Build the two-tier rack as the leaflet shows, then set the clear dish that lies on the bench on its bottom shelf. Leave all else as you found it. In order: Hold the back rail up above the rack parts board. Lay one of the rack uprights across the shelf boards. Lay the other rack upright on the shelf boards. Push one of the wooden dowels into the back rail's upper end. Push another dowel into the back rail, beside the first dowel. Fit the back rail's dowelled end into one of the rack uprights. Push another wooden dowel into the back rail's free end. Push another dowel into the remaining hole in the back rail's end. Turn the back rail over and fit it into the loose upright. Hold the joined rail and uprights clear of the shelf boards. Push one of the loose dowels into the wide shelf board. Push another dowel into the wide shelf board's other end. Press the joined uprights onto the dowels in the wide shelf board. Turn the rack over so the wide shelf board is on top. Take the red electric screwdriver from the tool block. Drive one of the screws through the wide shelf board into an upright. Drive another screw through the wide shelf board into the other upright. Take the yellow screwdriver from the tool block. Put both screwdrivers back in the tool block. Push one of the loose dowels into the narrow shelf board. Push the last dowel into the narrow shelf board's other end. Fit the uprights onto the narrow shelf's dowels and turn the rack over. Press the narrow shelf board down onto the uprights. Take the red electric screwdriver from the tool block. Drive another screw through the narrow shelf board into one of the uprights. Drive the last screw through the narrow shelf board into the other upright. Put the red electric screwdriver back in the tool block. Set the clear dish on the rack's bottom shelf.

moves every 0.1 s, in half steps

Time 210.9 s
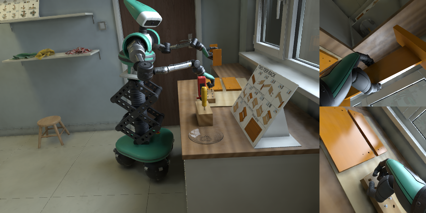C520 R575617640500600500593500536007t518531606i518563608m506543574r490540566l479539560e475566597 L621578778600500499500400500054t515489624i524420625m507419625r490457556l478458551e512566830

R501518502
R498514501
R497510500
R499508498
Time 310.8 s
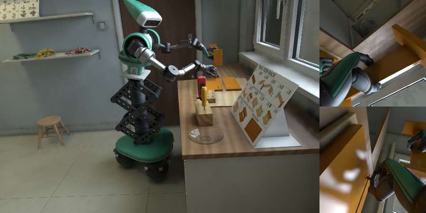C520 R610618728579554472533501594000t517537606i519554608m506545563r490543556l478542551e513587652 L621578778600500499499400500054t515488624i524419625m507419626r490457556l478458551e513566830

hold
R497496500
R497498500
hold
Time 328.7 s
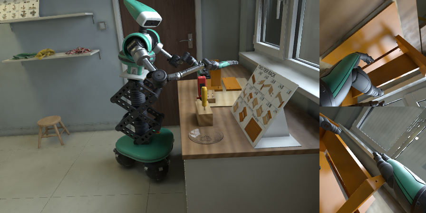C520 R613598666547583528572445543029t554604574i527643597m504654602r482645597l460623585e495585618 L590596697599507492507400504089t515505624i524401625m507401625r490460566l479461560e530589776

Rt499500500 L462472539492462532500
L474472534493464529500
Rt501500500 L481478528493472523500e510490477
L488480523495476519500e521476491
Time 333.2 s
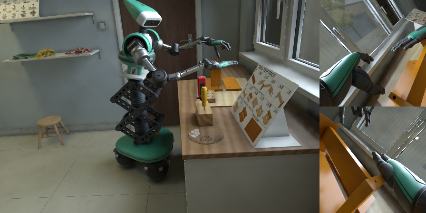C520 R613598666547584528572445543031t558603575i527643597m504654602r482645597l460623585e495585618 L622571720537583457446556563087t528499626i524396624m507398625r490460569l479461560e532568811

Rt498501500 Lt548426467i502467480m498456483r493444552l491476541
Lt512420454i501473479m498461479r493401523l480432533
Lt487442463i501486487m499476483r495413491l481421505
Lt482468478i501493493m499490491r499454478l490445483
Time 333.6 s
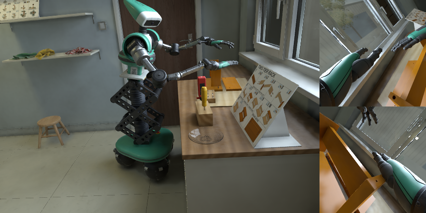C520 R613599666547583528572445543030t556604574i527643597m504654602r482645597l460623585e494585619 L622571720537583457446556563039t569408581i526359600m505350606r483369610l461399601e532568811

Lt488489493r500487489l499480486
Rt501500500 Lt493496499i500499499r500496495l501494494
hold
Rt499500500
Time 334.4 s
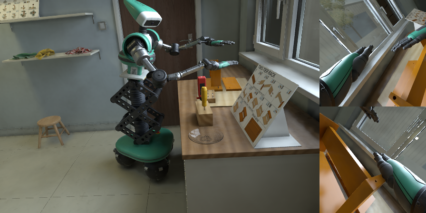C520 R613599666547583528572445543029t552605574i527643597m504654602r482645597l460623585e495585618 L622571720537583457446556563030t556396574i527357597m504347602r483355597l460377585e532568811

Rt501499500
Rt501500500
L502512499i500500501
L499536496
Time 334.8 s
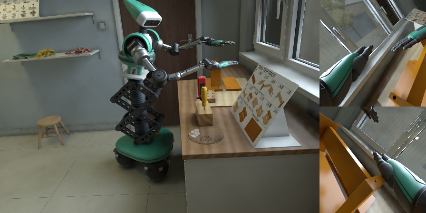C520 R613599666547584528572445543029t554605574i527643597m504654602r482645597l460623585e495585619 L622572720537583457446556563030t556396574i527356596m504347602r483355597l460377585e532568811

Rt503499500 L499558493500502500500
L498568491
L498566491i500500499
Rt502499500 L499560493
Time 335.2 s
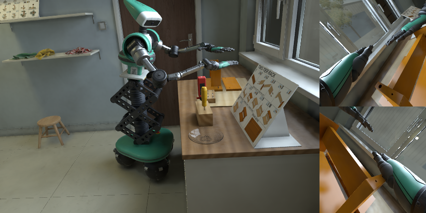C520 R613599666547584528572445543030t556604574i527643597m504654602r482645597l460623585e495585618 L621585718536583457447556563030t556396574i527357597m504347602r483355597l460377585e529573810

L501554494i500500499
Rt501499500 L499548496
L500538497
L500530500
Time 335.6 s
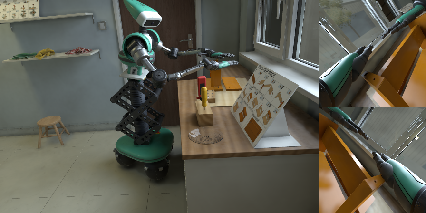C520 R614599666547584528572445543030t556603574i527643597m504654602r482645597l460623585e495585618 L621595717536583457447556563030t556396574i527357596m504347602r483355597l460377585e528577808

R498512501 L500524500
R498520501 L500524500
R498528501t498501500 L500528500
R498534501 L500534500
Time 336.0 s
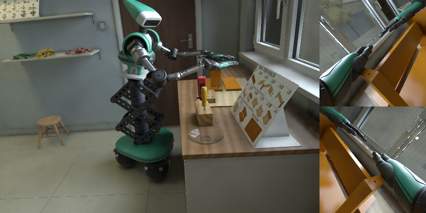C520 R613600666547584528572445543030t555604574i527643597m504654602r482645597l460623585e495585619 L621598718536582456447557563029t555396574i527357596m504347602r483355597l460377585e528578808

R498538501t500500501 L499536498502502499500
R498540501t501500501 L499540498
R500542503t503498501 L500542497
R500544503t503498500 L500546497
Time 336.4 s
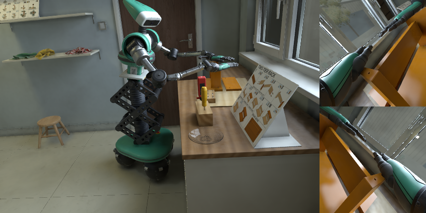C520 R614602665546584528573446542029t553605575i527643597m504654602r482645597l460623585e495585619 L621601718535583457446556564029t554395574i527357596m504347602r483355597l460377585e528578807

R500546503t504498500 L499550496
R498550504t504499500 L499554496
R499548506 L499554496
R499546506t503499500 Lt502501501
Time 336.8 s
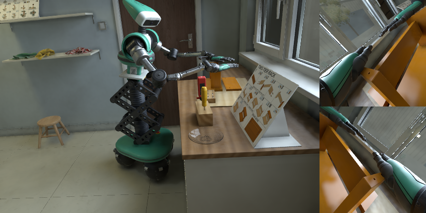C520 R613603665545585528574447543030t555604574i527643597m504654602r482645597l460623585e495585620 L621602718534584457446555564029t554395574i527357596m504347602r483355597l460377585e528578806

hold
Rt503498500 Lt503502501
Lt501501501
R499546506 L499550496t502502501
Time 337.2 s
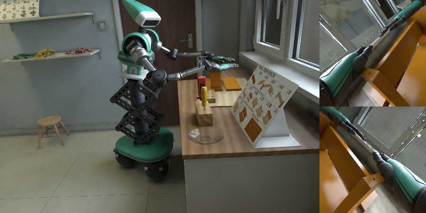C520 R613603665544585527574448543030t556604574i527643597m504654602r482645597l460623585e495585620 L621602718534584458445554564029t555396574i527357596m504347602r483355597l460377585e528578806

R499550506t504498501 L498552494
R499554506t505498501 L498554494
R499556506 L498556494t502501500
R501556507t499500500 L498556494
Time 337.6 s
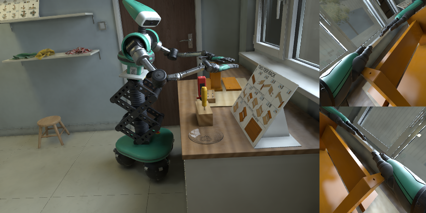C520 R613604665545585527574448542031t559602575i527643597m504654602r482645597l460623585e495585620 L622603718534584458445554564029t554396575i527357596m504347602r483355597l460377585e528578806

hold
Rt498501500 Li500500501
Rt499500500
Rt499500500 Lt503501500
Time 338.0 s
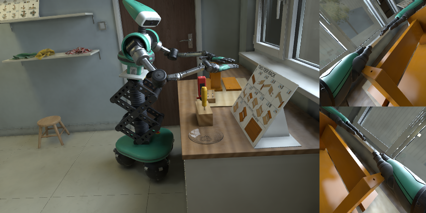C520 R613604665544586527574448542030t556604574i527643597m504654602r482645597l460623585e495585620 L622603719533584458445553564029t553395574i527356597m504347602r483355597l460377585e528578806

L494550489
L494554489
R499556508 L494558489t504501501
hold
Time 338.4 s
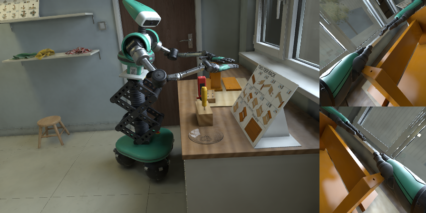C520 R613604665544585527574448542029t553604574i527643597m504654602r482645597l460623585e495585620 L622603718533585458445553564029t555396574i527357597m504347602r483355597l460377585e528578806

Rt502499501 L495558491t505503501
Lt505503501
hold
Rt499500500 Lt504502500
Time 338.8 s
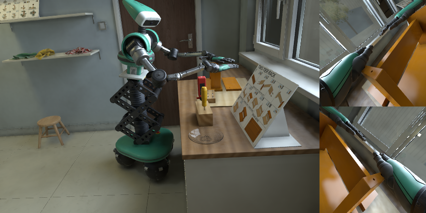C520 R613604665544586527574448542029t554604574i527643597m504654602r482645597l460623585e495585620 L622603719532585458445553564030t557397575i527357597m504347602r483355597l460377585e529578806

Rt499500500 L494558489497500490500t503501500
Lt503501500
Rt503499500
Rt503499500 Lt501501500
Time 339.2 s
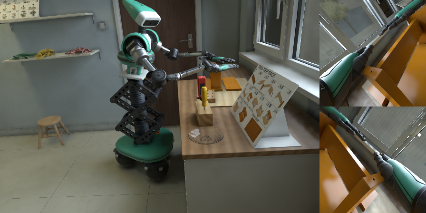C520 R613604665544586527574448542029t552605574i527643597m504654602r482645597l460623585e495585620 L622603719532585459444552565030t558397574i527357597m504347602r483355597l460377585e529578806

R502548509 L496550488t501501500e484520505
R502518509 L496520488t501501500e486510511
R502482506500496487500t502499500 L497484490497500487500t502501500e488502514
R507442497491498479500 L503444497501500476500t502500500e493490516
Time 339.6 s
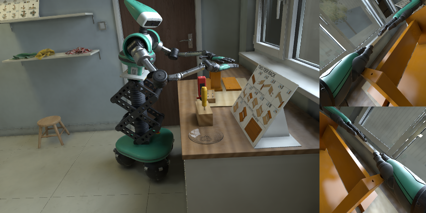C520 R614602665545585526573448545030t554604574i527643597m504654602r482645597l460623585e495586619 L622601718533585459446553566031t557397574i527357597m504347602r483355597l460377585e529577807

R508416481479500474500 L510414512511498466500
R508434465463500470500 L518432529525500457500t498499500
R515470455452502466500 L526470536534500452500
R523492448447502466500 L534490539537500450500
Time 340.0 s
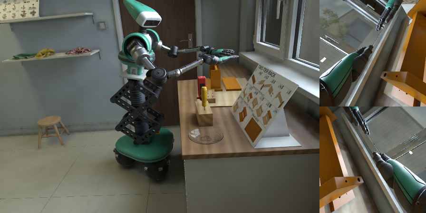C520 R617589656563577502561448560030t555604574i527643597m504654602r482645597l460623585e495581615 L627589724559576474463554576030t556396574i527357597m504347602r483355597l460377585e529573811

R524494447447502466500 L534492539538502449500
R521490447447502466500 L533490541540502450500
R517488451445502467500 L527490537540500450500
R512484457445500470500 L525486534541500452500
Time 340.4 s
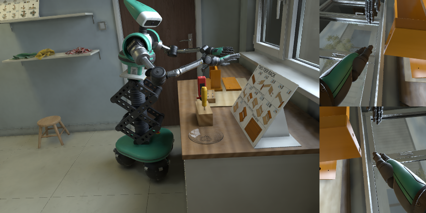C520 R622585644580555474551463577030t555604574i527643597m504654602r482645597l460623585e493579612 L635585733584554493482540590030t556396574i527357597m504347602r483355597l460377585e527572813

R510480464445500473500 L519482531542502453500
R508474468443500471500 L516474526543502455500
R505472471443498471500 L510474522543502455500
R503470472443498474500 L510472522543502455500
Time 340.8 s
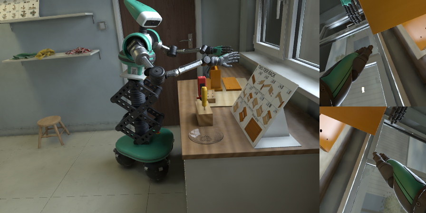C520 R624578637588523458545488589030t555604574i527643597m504654602r482645597l460623585e492578610 L639578739597523503494514599030t556396574i527357597m504347602r483355597l460377585e526572815

R503468472443500474500 L510472522543502455500
R503470475443500474500 L510474522543502455500
R501472479443498474500 L506476521543502455500
R498472488443496474500 L500474513545504456500
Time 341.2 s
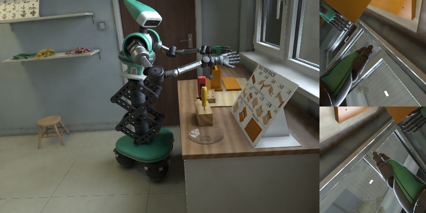C520 R624570632589487457545517588030t555604574i527643597m504654602r482645597l460623585e490577609 L641571743599488503495484599030t556396574i527357597m504347602r483355597l460377585e525573816

R495472497444496475500 L495476507545504456500
R490472500443498477500 L491476502545504456500
R490472503442498475500 L488478502546504458500
R491472505442496475500 L488476502546504458500
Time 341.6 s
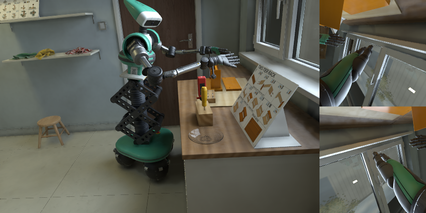C520 R622562633585456472548545575030t555604574i527643597m504654602r482645597l460623585e488577608 L638564744590458490488455589030t556396574i527357597m504347602r483355597l460377585e523574817

R493474503443496477500 L488476502545504456500
R489476506443496477500 L488478502545504456500
R486480508441496478500 L486484498546504458500
R484488515441496478500 L482490494546504458500
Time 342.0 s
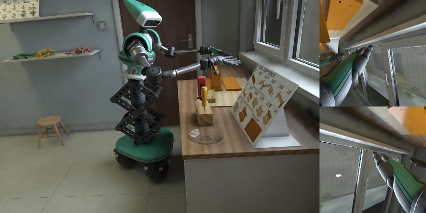C520 R620557635576436498555565552030t555604574i527643597m504654602r482645597l460623585e487576606 L635559743572437470472435570030t556396574i527357597m504347602r483355597l460377585e521574818

R483494521443494477500 L478498489547506460500
R483500524443492477500 L476502489547506460500
R482498522441494478500 L476500489547506460500
R480498523441494478500 L476500486546508458500
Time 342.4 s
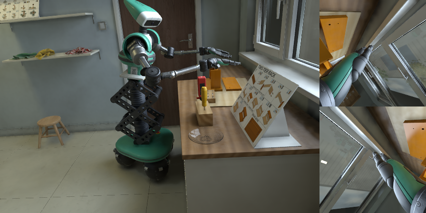C520 R615556642565430532565572525030t555604574i527643597m504654602r482645597l460623585e485577606 L629559739550433445453426547030t556396574i527357597m504347602r483355597l460377585e520575819

R480498523441492478500 L474500487546508458500
R480506523442492480500 L476506489546508461500
R479512522442492480500 L475512492546508461500
R478524520442490480500e492492491 L475522492547510460500e495494509
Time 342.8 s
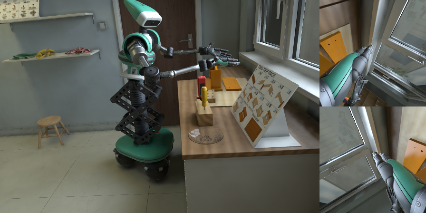C520 R611558648552442563575566499030t555604574i527643597m504654602r482645597l460623585e484576605 L623561736527444421433431526030t556396574i527357597m504347602r483355597l460377585e518575820

R478530518441488481500e492492491 L474530493548510461500e496492511
R477534516441488481500e494494492 L475532494548512461500
R477534519441488481500e494492492 L474532493548512461500
R477534519441486481500e494488492 L475532494548512461500
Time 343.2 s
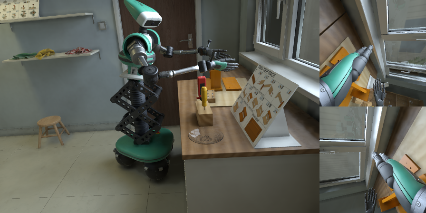C520 R605566653539469587584550480030t555604574i527643597m504654602r482645597l460623585e482574603 L617569734507471405416447511030t556396574i527357597m504347602r483355597l460377585e517574822

R477534516441486481500e494484489 L475532497548512464500
R476540509442486482500 L477536503548514464500
R474544500443484484500 L479542509548516464500
R475550492443482484500 L484546515549518466500
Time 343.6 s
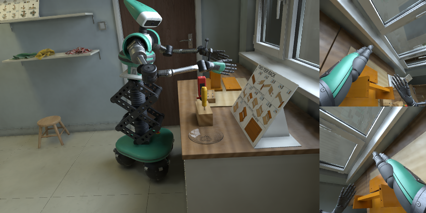C520 R600577654526505596592528473030t555604574i527643597m504654602r482645597l460623585e481571601 L611579735493506400405469505030t556396574i527357597m504347602r483355597l460377585e516572824

R477552488445482485500 L484548518549518468500
R477550488447482489500 L485546520545516469500
R478544489451484490500 L485542517540514473500
R481542492456486489500 L487538513537514476500
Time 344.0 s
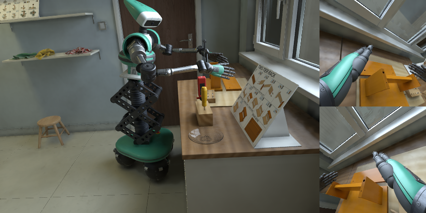C520 R595589652517539591597511477030t555604574i527643597m504654602r482645597l460623585e479569599 L608589739487539409401489510030t556396574i527357597m504347602r483355597l460377585e516569826

R484538493461486490500 L490534513534512478500
R485534494465488492500 L489532512531510481500
R488528494471490493500 L490524510525508483500
R492514496483494495500 L494512505515506490500
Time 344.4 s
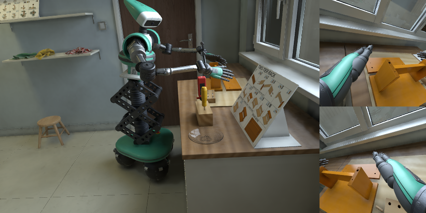C520 R592596650513558580599500484030t555604574i527643597m504654602r482645597l460623585e478567598 L606596742487558419401500516030t556396574i527357597m504347602r483355597l460377585e515568828

R496504498494498499500
R498500501 L500500500
hold
hold
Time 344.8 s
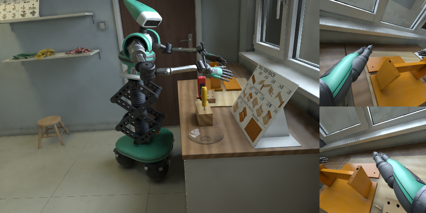C520 R591596650512559580599500485030t555604574i527643597m504654602r482645597l460623585e478567598 L606597742487559420401500516030t556396574i527357597m504347602r483355597l460377585e515567828

Lt512510506i499505506m501503503r500502503
Lt523536522i498516515m501514512r501529520l500510508
Lt511565539i498525520m502531519r504579516l506543519
Lt474585543i498531520m502535518r507596477l515575499
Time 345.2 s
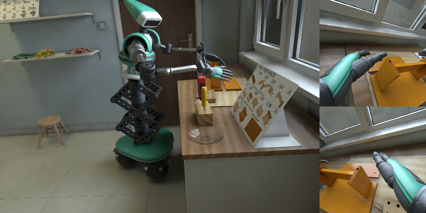C520 R591596650512559580599500485030t555604574i527643597m504654602r482645597l460623585e478567598 L606597742487559420401500516056t575445606i525377616m506371619r485416619l466407602e515567828

Lt445580527m501530510r506566449l517568465
Lt452552509r503523460l505537461
Lt474526498l505507476
Lt487509497m500502500r500500494l503499492
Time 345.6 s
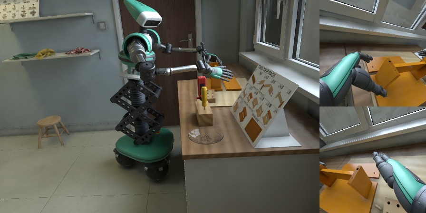C520 R591596650512559580599500485030t555604574i527643597m504654602r482645597l460623585e478567598 L606597742487559420401500516096t521511624i524394624m506393625r490460571l477462563e515567828

Rt500500501i500500501
Rt513491506i500495506m500497503r500498503
Rt523465523i499482517m501485513r501472519l501490509 Ll501500499
Rt511435540i498473522m502473519r504422517l507456519
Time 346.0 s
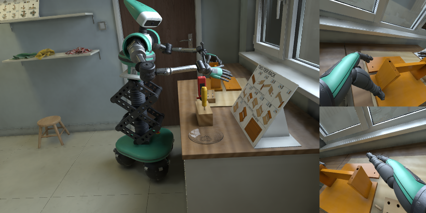C520 R591596650512559580599500485040t574583589i526632609m505643611r483625612l461616592e478567598 L606597742487559420401500516096t516512623i524394624m506394625r490460566l479461560e515567828

Rt474415544i498474518m502462518r507404477l516424498
Rt445420527i498479511r506433449l516432466
Rt452449508m500482503r503476455l504465459
Rt473474498l505493477
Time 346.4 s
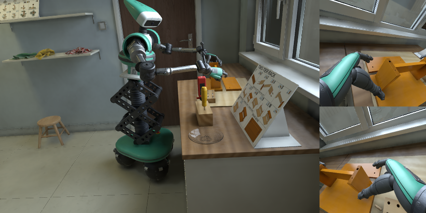C520 R591596650512559580599500485096t524494625i524607624m506608625r490540568l476539565e478567598 L606597742487559420401500516096t516512623i524394624m506394625r490460566l479461560e515567828

Rm500497500r500500495l504500492
Rt493496499l503500496
hold
R500500500i500498501m500499500 Lt499496502i500501500m500501500
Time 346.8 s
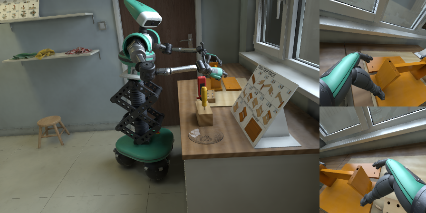C520 R591596650512559580599500485096t516488623i524606624m506607625r490540566l479539560e478567598 L606597742487559420401500516096t515512623i524394624m506394625r490460566l479461560e515567828

R503508513t499502500i500495501 L498504488i500503501
R505520535500502500500t500512503i500490503m500493501r500500499l500500499 L496512470t500486504i500506502m500506501r500500499l500500499
R508526545t500504501i500498500m500496500r501500500l500501500 L495516458t500499500i500503501m500503500l501500500
R508526542t500510503i500496501m500495501 L495518455t500496501i500504501m500502500
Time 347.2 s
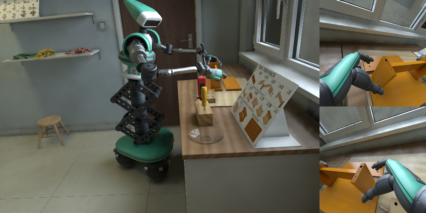C520 R593601657513559580599500484091t515494625i524599626m506601625r490540566l479539559e480569599 L605599735487559420401500516090t515504625i524400626m506398626r490460566l479461559e517569826

R506522533t500498500i500503499m501500500r500500501l500500501 L496516463499498498500t500488502i499508502m500506501r500500498l500500498
R501518527t500497500i500501500 L495516468t500503499i500497499m500501500r500500501l500500501
R501510517t500500499i500496500m500495500 L496514475t500498500i500495499m500502500r500499500l500499500
Rt500509500i500489500m500489500 L497512480t500492501i500499500m500505500r500499498l500499498
